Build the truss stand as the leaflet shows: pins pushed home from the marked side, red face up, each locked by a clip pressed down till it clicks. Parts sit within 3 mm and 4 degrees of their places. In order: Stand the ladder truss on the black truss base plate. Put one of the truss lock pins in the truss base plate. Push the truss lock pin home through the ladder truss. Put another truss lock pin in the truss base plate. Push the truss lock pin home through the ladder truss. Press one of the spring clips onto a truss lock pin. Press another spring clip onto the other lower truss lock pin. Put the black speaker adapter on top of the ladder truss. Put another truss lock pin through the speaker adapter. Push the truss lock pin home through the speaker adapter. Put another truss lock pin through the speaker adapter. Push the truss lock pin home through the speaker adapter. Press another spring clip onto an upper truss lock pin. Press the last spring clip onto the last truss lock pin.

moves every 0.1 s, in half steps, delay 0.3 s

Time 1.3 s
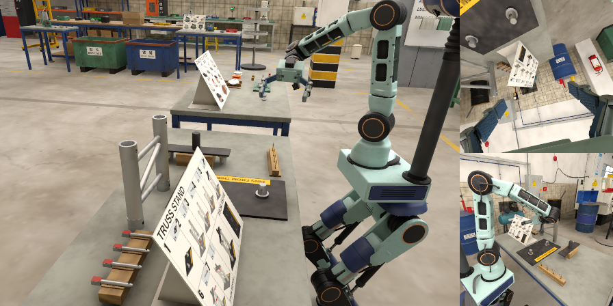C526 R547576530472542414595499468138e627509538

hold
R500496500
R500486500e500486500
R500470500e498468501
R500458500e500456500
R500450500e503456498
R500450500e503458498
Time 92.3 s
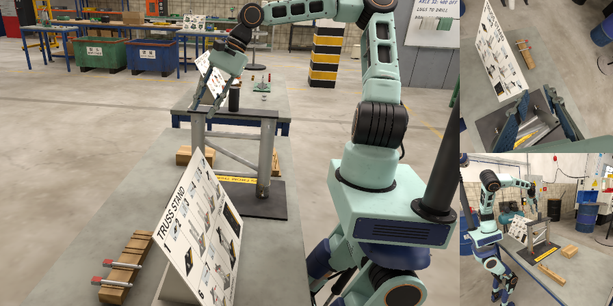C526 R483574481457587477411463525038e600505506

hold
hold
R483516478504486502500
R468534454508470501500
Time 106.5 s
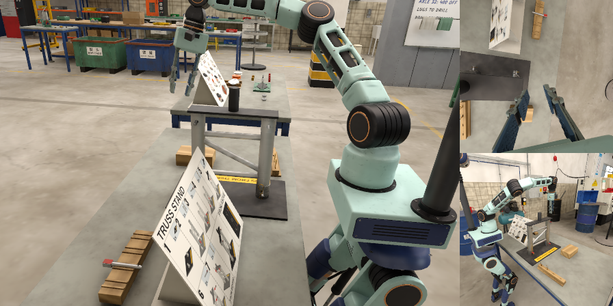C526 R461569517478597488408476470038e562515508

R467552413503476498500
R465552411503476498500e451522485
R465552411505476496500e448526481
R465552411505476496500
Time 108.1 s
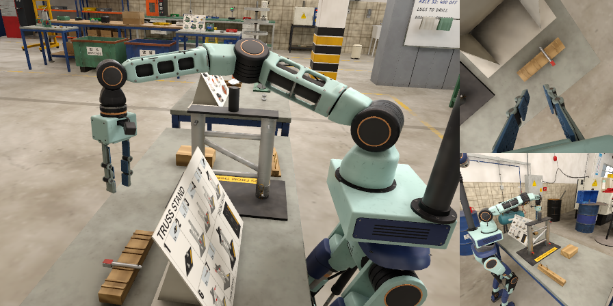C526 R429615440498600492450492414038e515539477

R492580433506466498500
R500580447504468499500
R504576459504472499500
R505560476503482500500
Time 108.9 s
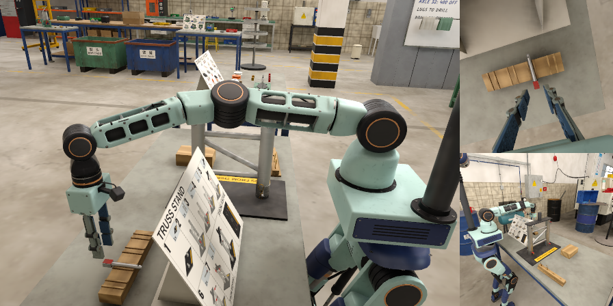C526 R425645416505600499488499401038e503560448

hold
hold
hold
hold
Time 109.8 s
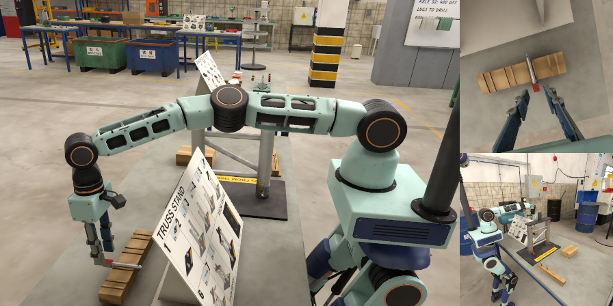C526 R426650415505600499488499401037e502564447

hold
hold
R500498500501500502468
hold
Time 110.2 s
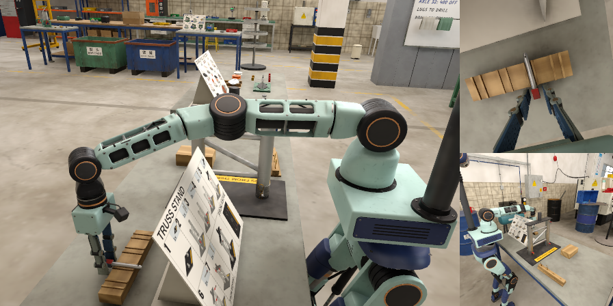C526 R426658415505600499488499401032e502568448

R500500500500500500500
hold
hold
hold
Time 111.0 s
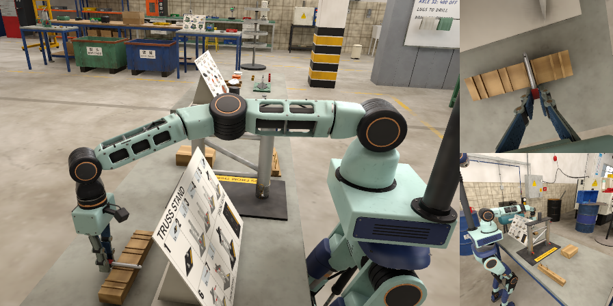C526 R426658415505600499488500401014e502568448

R517420530500512500500
R531406544499518498500
R538398557499522498500e527424582
R539394561498524497500
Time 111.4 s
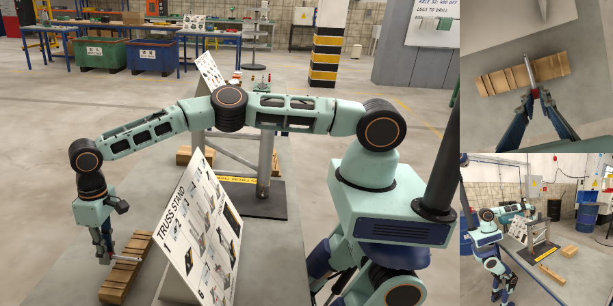C526 R427650417504600499486500401014e503564451

R537396559499524496500
R537394559499524496500
R540396560500524497500
R539394561499526498500e549434548
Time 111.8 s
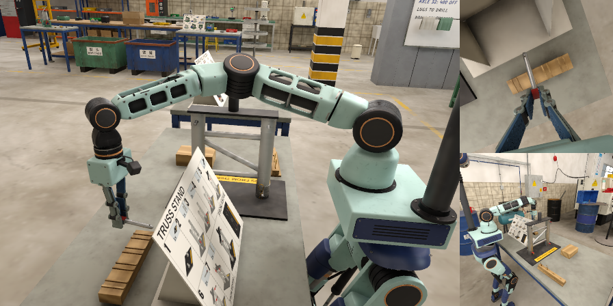C526 R435629429504600498470499405014e509547468

R539394558499524498500e550442543
R539394561499524496500
R539396561499524496500
R537398559500524497500
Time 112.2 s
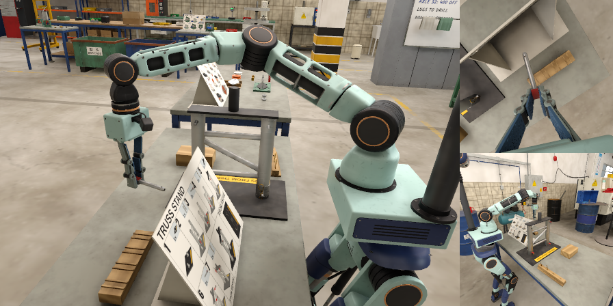C526 R444606442503600497453499412014e519531479

R541400564499524498500
R543406570499524498500e555458523
R546414578500522497500e557464522
R549422585500522497500e560466523
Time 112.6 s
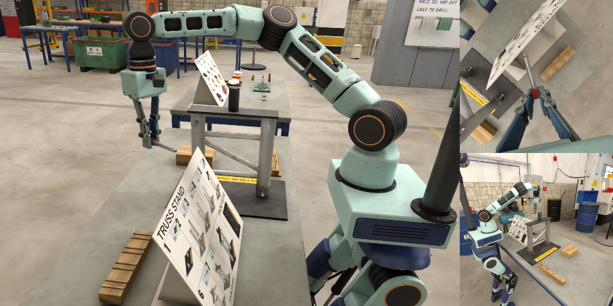C526 R453584455504600496438499422014e531518485

R553432590499520498500e561470524
R555444599500520500500e560476527
R556458603502518499500
R558468604500516497500
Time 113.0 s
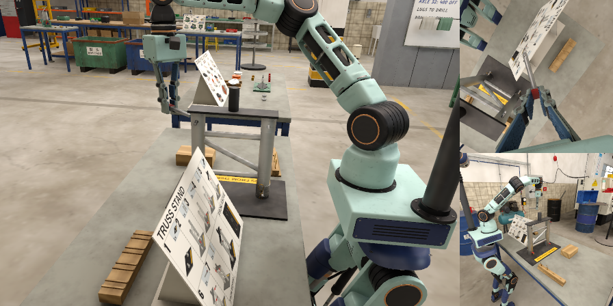C526 R463566472504600495425499433014e545509490

R558480607500514497500
R558488609500512500500
R559494611500510500500
R560496613502510499500e542510529
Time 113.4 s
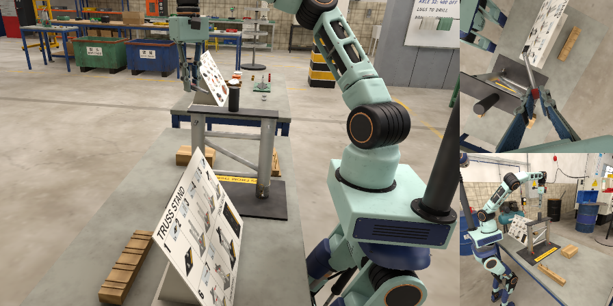C526 R476558494503600494417499444014e558504496

R560500610500512497500
R558500609502512499500
R558500607502510499500
R562504606502512499500
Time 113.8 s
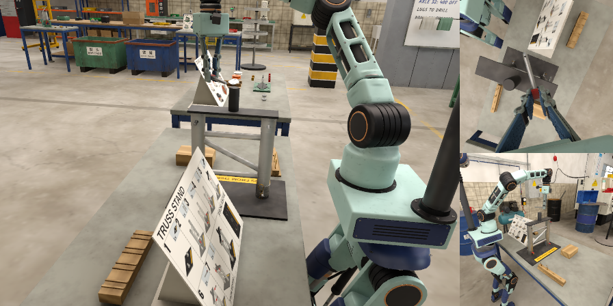C526 R489556518503600494413499451014e570505501

R566516601500516500500
R575528593500520500500e543518527
R582544576502526499500e561514524
R584562555502530499500
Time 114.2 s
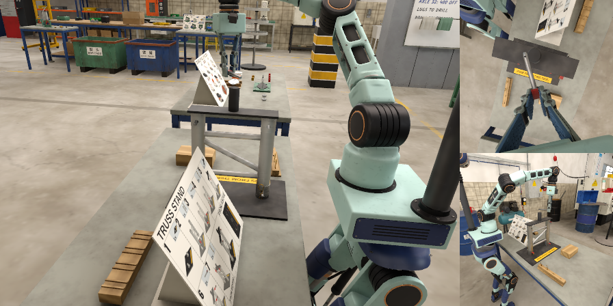C526 R503557542502600494409499459014e576508506

R583576527502532499500
R580586507501534502500
R576592488501536502500
R567590472500534500500e571492481
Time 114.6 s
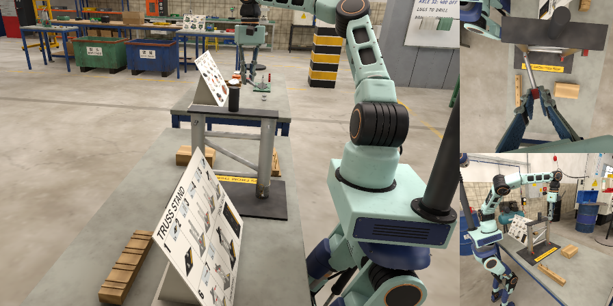C526 R520568556501600494402500478014e589511511

R550574467499526498500e554494482
R534552469500518500500e536494485
R517526472500510500500
R506510475
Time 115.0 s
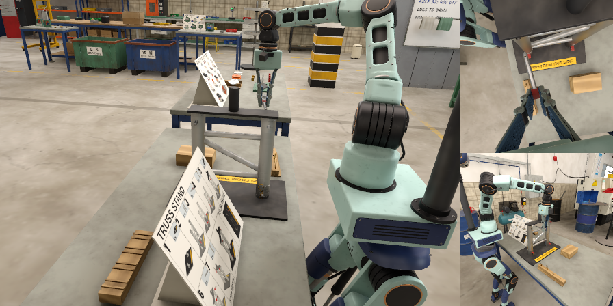C526 R536588553499600495400500504014e607508507

R500502483
R500500490
hold
hold
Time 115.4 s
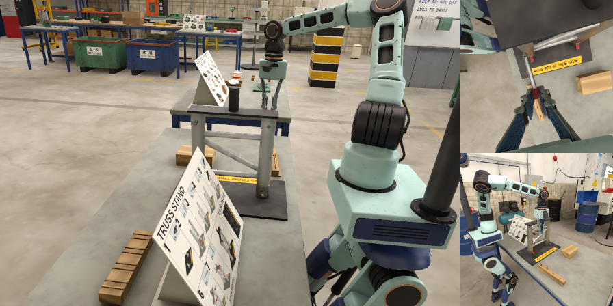C526 R539594547499600495400499510014e612506504

hold
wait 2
R497500490
R497502480499502498500
R498500474
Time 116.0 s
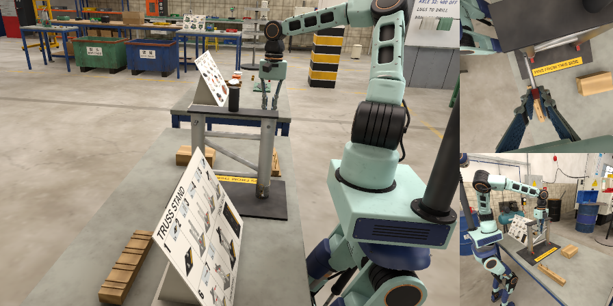C526 R539594546499600495400500510014e612506504

R498500474
R497500470
R495500461
R497498457
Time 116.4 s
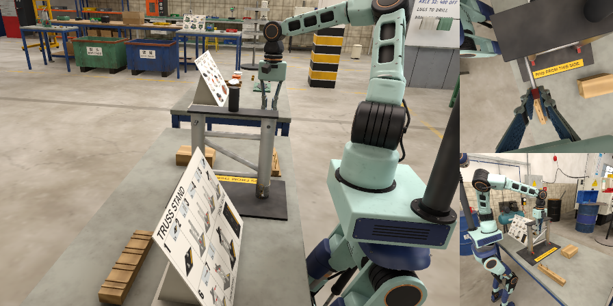C526 R539594542500600495401500511014e612505502

R497498457
R497498462
R497500470
R498500481
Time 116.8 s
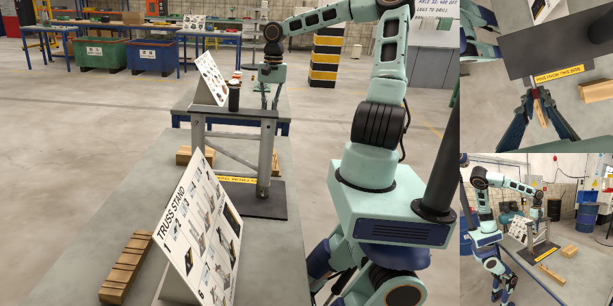C526 R538594534500600495401500511014e613501499

hold
hold
hold
R500500500500500500515
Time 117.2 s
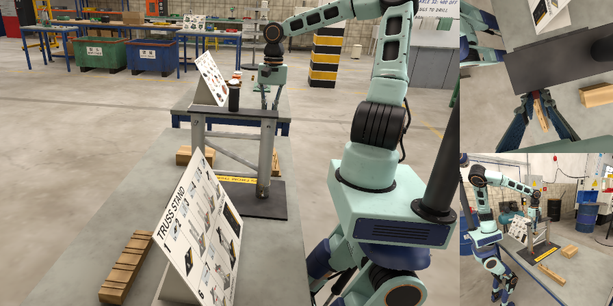C526 R537594528500600494401500511014e613499495

hold
hold
hold
hold
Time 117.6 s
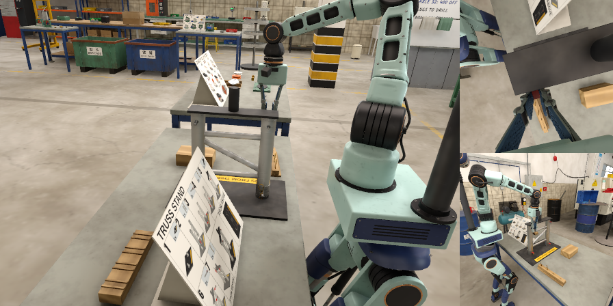C526 R537594528500600494401500511019e613499496

hold
R501500504498498501500
R501500514496498501500
R502500523496500501500
R502500529496500501500
R504500525497500502500
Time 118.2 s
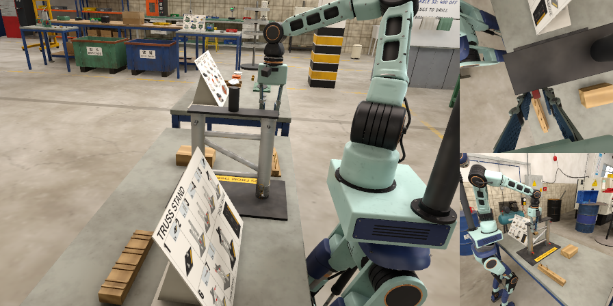C526 R537594529499600494401500510030e613499496

R502498516497500510500
R502496506499500516470e536510498
R504496502502502516500
R504496502501500514500
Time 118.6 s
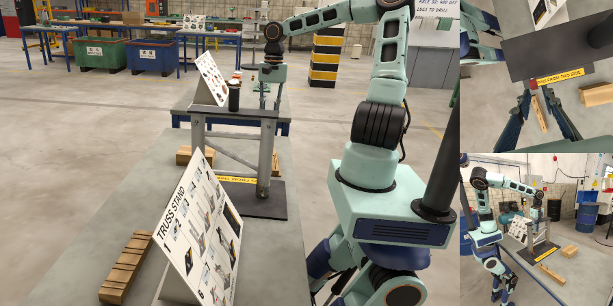C526 R538594534498600490401499510029e613502500

R501496502499500516500
R502496499500500513500
R502498489
R498498481
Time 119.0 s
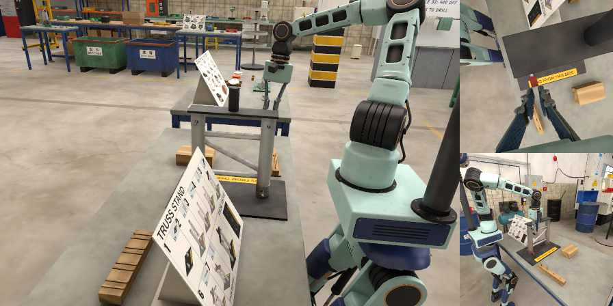C526 R538593535487599491401488510007e621504498

R496498478
R497498480
R499498486
R501500492
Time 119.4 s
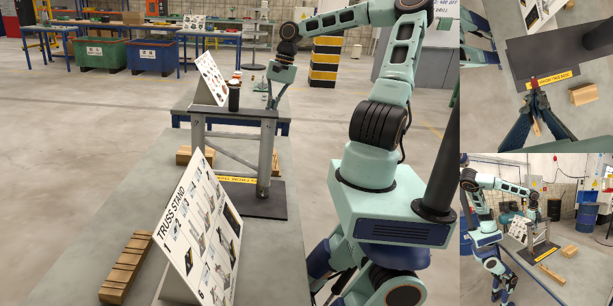C526 R538593533482598491402483510000e625504496

R499500496
hold
hold
hold
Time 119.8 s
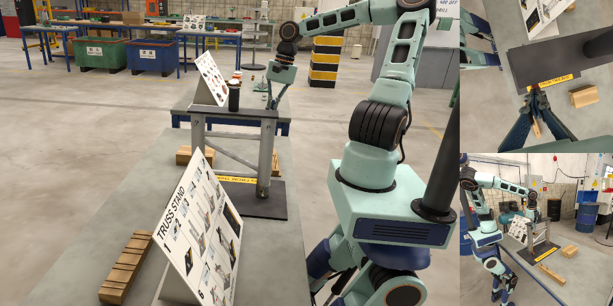C526 R538592530482598491402483510000e625503494

R502476513498502501540
R505460526498506501500
R513484530498518501500
R516522525498530504500
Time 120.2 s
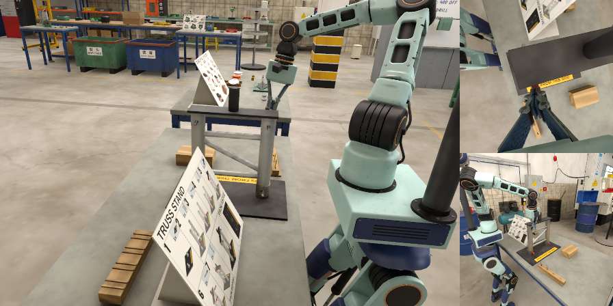C526 R538592530482598491402483510000e625503495

R520540523496536505500
R522544523495538506500
R521548522495538506500
R521546522496538505500
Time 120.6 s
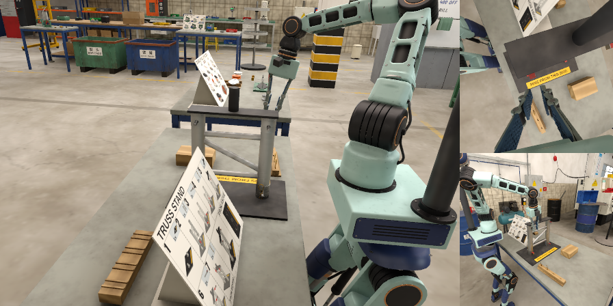C526 R540590535479597492404481523030e626502493

R520546523498538504500
R520544523499538506500
R521546522496538505500e513506500
R521544522496538505500
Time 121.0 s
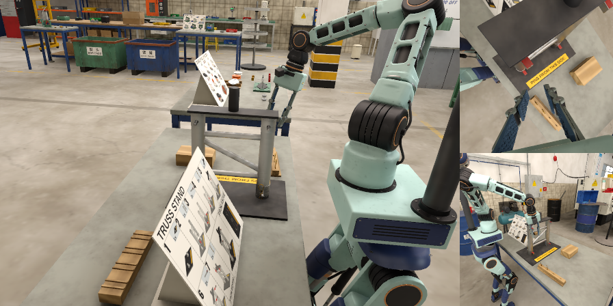C526 R545600540473596495416479550040e629503493

R520544523496536505500
R520546523496538505500
R521546522496538505500
R521546522496538505500
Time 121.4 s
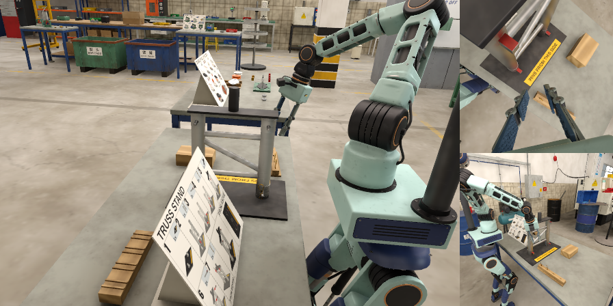C526 R550610545468595501434477572040e631505493

R521544522496538505500
R521544522498538504500
R521546522498538504500
R520546523496538505500
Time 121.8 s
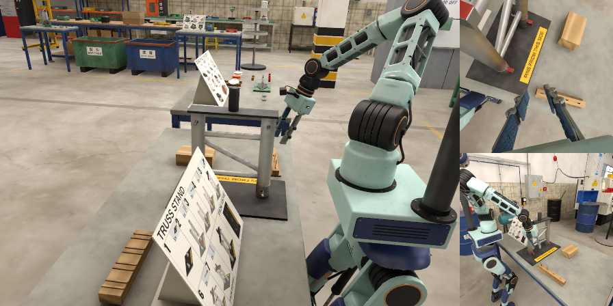C526 R554620550465593507458477588040e631506494

R520544523496536505500
R518540521498532504500
R509538516498524501500
R501536512498514501500
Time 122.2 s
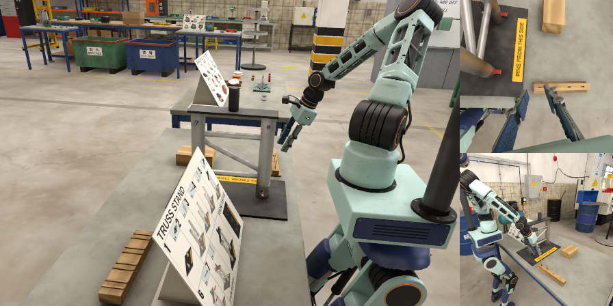C526 R559630555465592515486479597040e628506497

R494530509500506500500
R495522504
R496512501
hold
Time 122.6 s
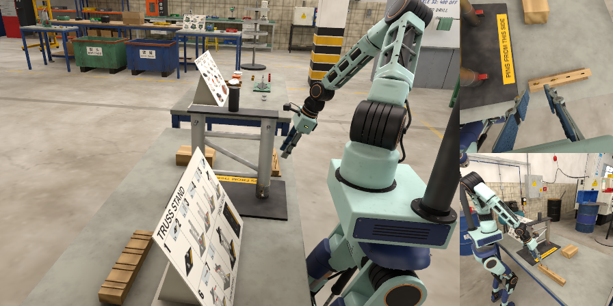C526 R561639559465592520504481598040e624509502

hold
hold
hold
R494512502500500500494
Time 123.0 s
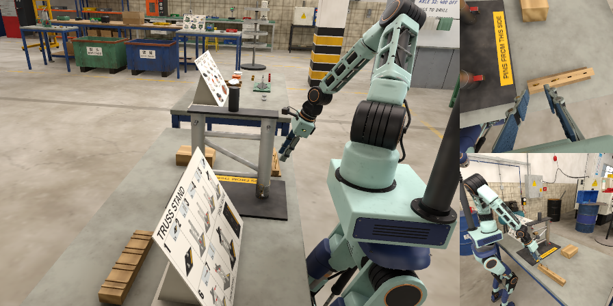C526 R560642559466592520505480598040e622510504

R489526506
R486534508
R488532507
R489524506
R494516505
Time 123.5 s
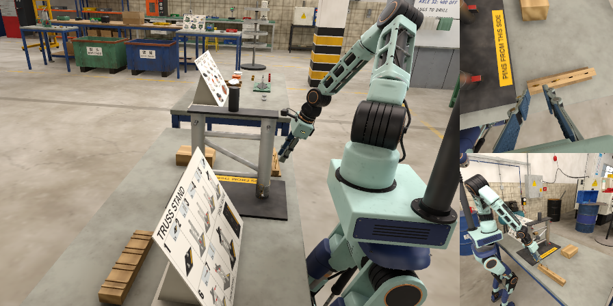C526 R559644560466592520505480598034e620512506

R498508501
R500502500
hold
R500500500500500500466
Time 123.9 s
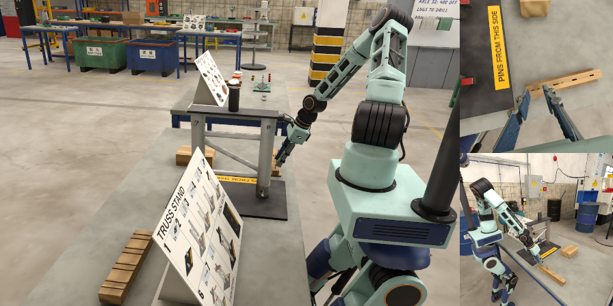C526 R557650561466592520505480598034e617515510

R500500500
hold
hold
hold
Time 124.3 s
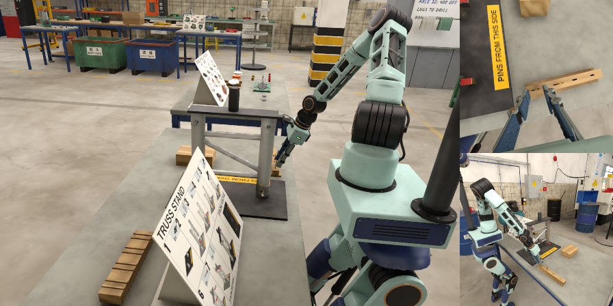C526 R557650561466592520505480598032e617515510

hold
hold
hold
R500474500
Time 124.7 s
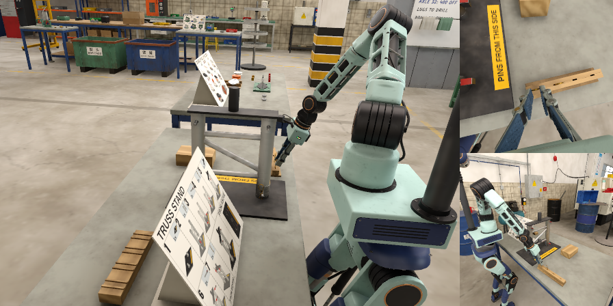C526 R557650561466592520505480598019e617515510

R499446498500502500500
R495422496499506498500
R488410497495510496500
R482402496492516493500
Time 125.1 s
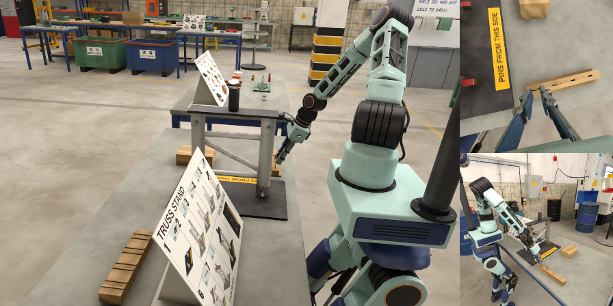C526 R557646561466592520505480598019e617514509

R481398494492520493500
R477396492491520494500e472448443
R477396492491522494500e472456446
R478398494491522492500e467460450
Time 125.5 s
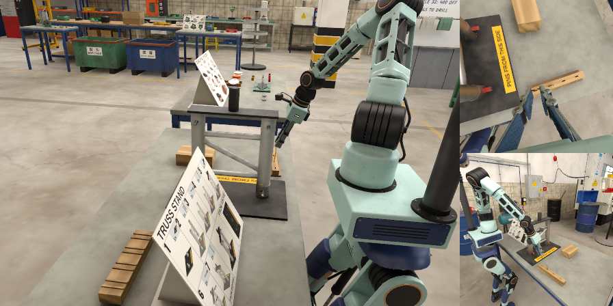C526 R554626560471593520514483598019e615502498

R476398495491522492500
R476396495492522493500
R475396494492522493500
R474396489492522493500
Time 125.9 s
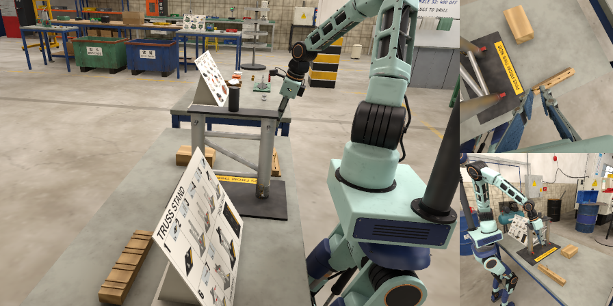C526 R549603558479596519529488595019e608491486

R472398486492524493500
R466404478492524493500
R460408473494526492500
R453412465497528492500e474494482
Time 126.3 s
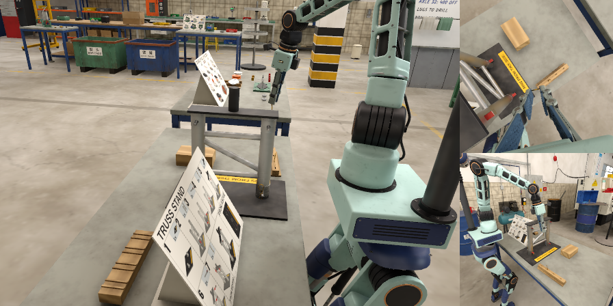C526 R543581556487598517544491589019e600485476

R449420456498528494500e477494482
R445430447501530494500e474494479
R440440440502530496500
R435450434504528495500
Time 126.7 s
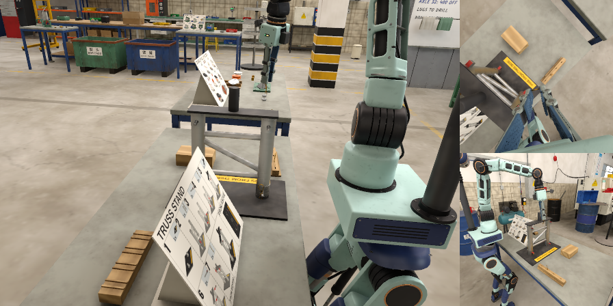C526 R534561549495599515561491579019e593482471

R433458431505528496500
R430466427506528498500
R432472423508528497500
R429480423508528497500
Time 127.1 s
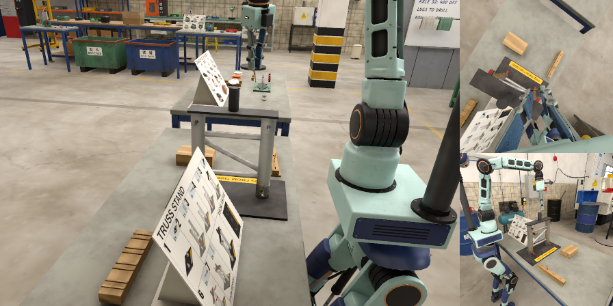C526 R520548535502598518576487564019e587481466

R425490424509530498500
R421506429509532498500e445518527
R421520435510532500500e437524530
R421538445511534502500
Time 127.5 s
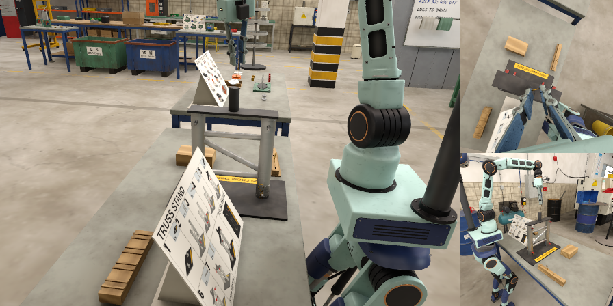C526 R505542519508597523588482545019e580482465

R425556454512534503500
R430572467512532503500
R437582480514530505500
R446586491512528506500
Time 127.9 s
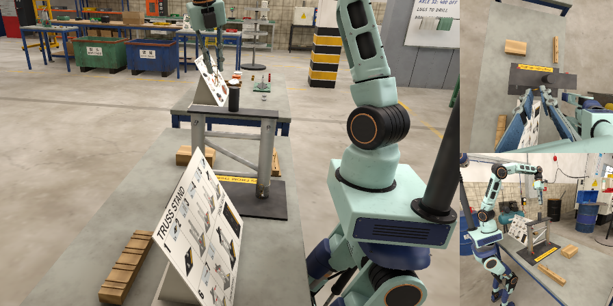C526 R488548506515595527596479520019e566487471

R454586499509524506500e448538514
R472566509506516505500e466530515
R485548514505508504500e482518513
R497528512
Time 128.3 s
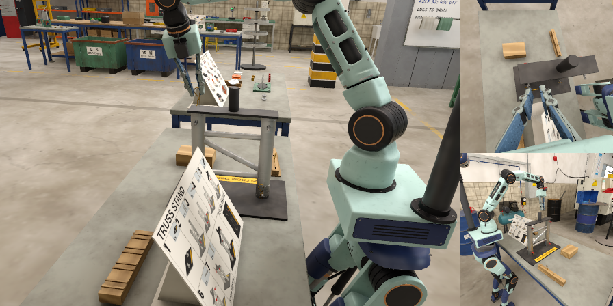C526 R475566502520593532598480496019e550495473

R500520513
R501514512
R500508507
hold
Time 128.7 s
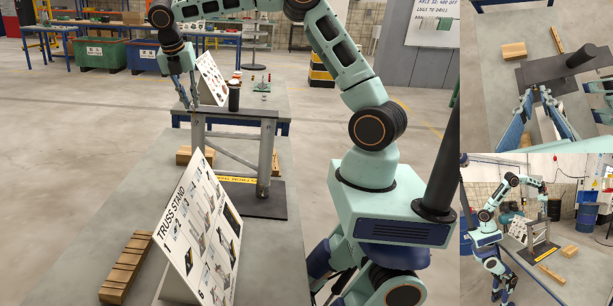C526 R472575505520592534598482490019e544500476

hold
hold
R500500500
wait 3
R499502498498502501500
R499504496
R499506498
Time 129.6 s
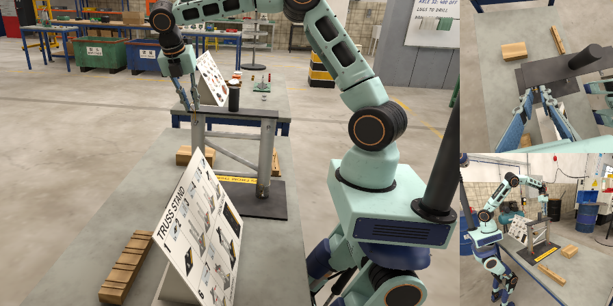C526 R472577506520592534598482490019e545500477

R500504500
R502504503
R502504503
R501506502
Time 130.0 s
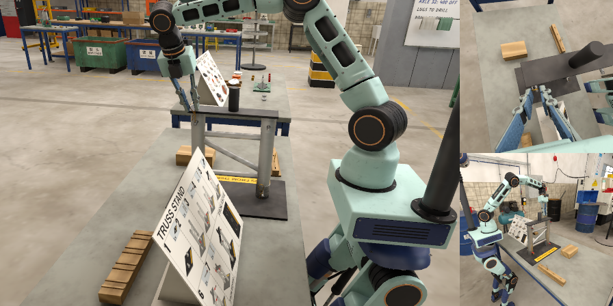C526 R472578506520592533598483490019e544500477

R500506500
R500504500
hold
hold
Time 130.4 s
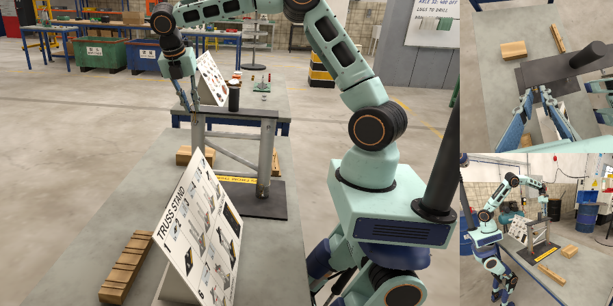C526 R472579506520592533598482490019e545500477

R498512501
R500524503
R500530503
R501526502
R500522500
